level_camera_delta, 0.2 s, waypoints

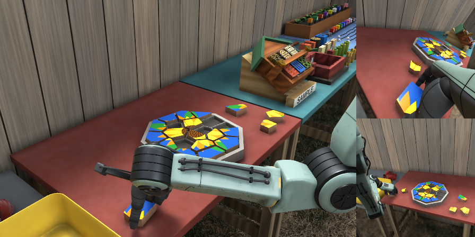R -88 575 625, -24 97 6, 26 0 97, 54, tips 20 5 149, 20 105 150, 7 53 90, -13 48 80. Base. Camera 606, 0 47 88, 100 0 0

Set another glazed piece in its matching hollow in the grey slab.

R500500500500500500493t500505500i500494500m500500499r500500500 B500500500
